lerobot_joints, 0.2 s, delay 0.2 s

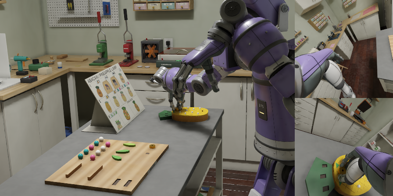R joints 8 51 63 48 -13 -93 88, 15 -776 913, 0 0 -100, -95 -33 0, 20, tips 16 29 124, 25 66 126, 6 63 125, -10 43 55. L joints 89 52 -34 119 70 -113 48, 427 235 1281, 0 0 -100, -100 0 0, 96, tips 15 12 123, 21 -106 124, 4 -106 125, -13 -107 122. Torso joints 519. Base. Camera 954 1235 1569, -35 -90 -26, -93 37 -4
{"right_j1.pos": 8.2, "right_j2.pos": 50.9, "right_j3.pos": 63.3, "right_j4.pos": 47.7, "right_j5.pos": -13.0, "right_j6.pos": -93.4, "right_j7.pos": 88.4, "right_grip.pos": 21, "right_thumb_x.pos": 16.1, "right_thumb_y.pos": 29.2, "right_thumb_z.pos": 124.0, "right_index_x.pos": 25.2, "right_index_y.pos": 65.6, "right_index_z.pos": 125.8, "right_middle_x.pos": 5.8, "right_middle_y.pos": 63.3, "right_middle_z.pos": 125.1, "right_ring_x.pos": -10.0, "right_ring_y.pos": 43.2, "right_ring_z.pos": 55.3, "left_j1.pos": 89.3, "left_j2.pos": 52.4, "left_j3.pos": -33.9, "left_j4.pos": 119.0, "left_j5.pos": 69.8, "left_j6.pos": -113.5, "left_j7.pos": 47.8, "left_grip.pos": 100, "left_thumb_x.pos": 15.1, "left_thumb_y.pos": 12.0, "left_thumb_z.pos": 123.1, "left_index_x.pos": 21.1, "left_index_y.pos": -105.7, "left_index_z.pos": 124.2, "left_middle_x.pos": 4.0, "left_middle_y.pos": -106.2, "left_middle_z.pos": 125.3, "left_ring_x.pos": -12.5, "left_ring_y.pos": -106.9, "left_ring_z.pos": 121.5, "t1.pos": 519.2, "forward.pos": 0.0, "left.pos": 0.0, "turn_left.pos": 0.0}

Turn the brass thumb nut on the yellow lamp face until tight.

{"right_j1.pos": -11.7, "right_j2.pos": 38.0, "right_j3.pos": 71.3, "right_j4.pos": 73.0, "right_j5.pos": 6.8, "right_j6.pos": -75.3, "right_j7.pos": 49.7, "right_grip.pos": 31, "right_thumb_x.pos": 15.0, "right_thumb_y.pos": 24.5, "right_thumb_z.pos": 124.0, "right_index_x.pos": 25.2, "right_index_y.pos": 69.6, "right_index_z.pos": 125.8, "right_middle_x.pos": 5.8, "right_middle_y.pos": 70.5, "right_middle_z.pos": 125.2, "right_ring_x.pos": -10.0, "right_ring_y.pos": 40.9, "right_ring_z.pos": 62.5, "left_j1.pos": 89.1, "left_j2.pos": 52.4, "left_j3.pos": -33.9, "left_j4.pos": 119.0, "left_j5.pos": 69.7, "left_j6.pos": -113.4, "left_j7.pos": 47.8, "left_grip.pos": 100, "left_thumb_x.pos": 15.1, "left_thumb_y.pos": 12.0, "left_thumb_z.pos": 123.1, "left_index_x.pos": 21.1, "left_index_y.pos": -105.7, "left_index_z.pos": 124.2, "left_middle_x.pos": 4.0, "left_middle_y.pos": -106.2, "left_middle_z.pos": 125.3, "left_ring_x.pos": -12.5, "left_ring_y.pos": -106.9, "left_ring_z.pos": 121.5, "t1.pos": 520.0, "forward.pos": -0.1, "left.pos": -0.3, "turn_left.pos": 0.0}
